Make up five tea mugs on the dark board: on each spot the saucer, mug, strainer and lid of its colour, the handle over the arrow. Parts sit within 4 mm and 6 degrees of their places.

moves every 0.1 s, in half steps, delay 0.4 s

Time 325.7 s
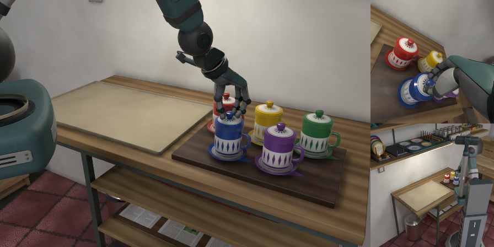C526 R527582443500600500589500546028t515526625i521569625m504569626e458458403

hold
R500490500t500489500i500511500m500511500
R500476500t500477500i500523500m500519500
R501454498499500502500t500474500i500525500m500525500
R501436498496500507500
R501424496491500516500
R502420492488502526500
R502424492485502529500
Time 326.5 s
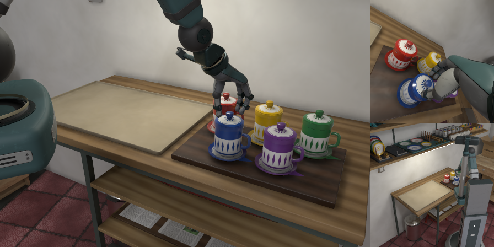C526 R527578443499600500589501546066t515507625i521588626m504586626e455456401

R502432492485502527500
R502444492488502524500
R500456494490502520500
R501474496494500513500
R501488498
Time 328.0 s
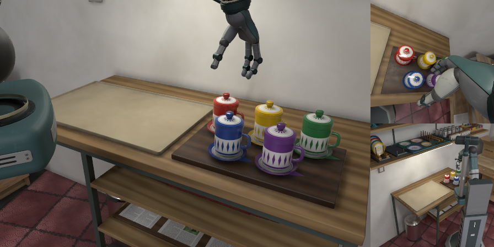C526 R526551440470594485584534542084t515497625i521595625m504596626e449452397

hold
hold
hold
hold
hold
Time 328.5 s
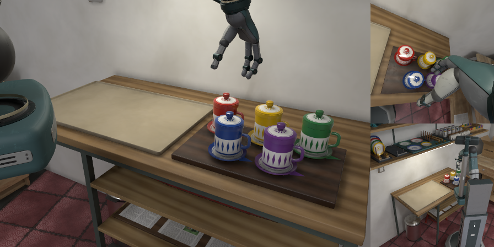C526 R526551440470594485584534542084t515497625i521595625m504596626e449452397

done
